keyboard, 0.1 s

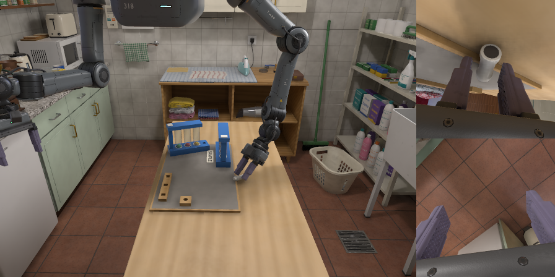R -569 443 768, 10 99 -11, -51 -4 -86, 94. L 137 657 984, -55 72 -42, 60 0 -80, 34. Base. Camera 687, 0 45 89, 100 0 0

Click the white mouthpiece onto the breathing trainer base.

L> d1 f1
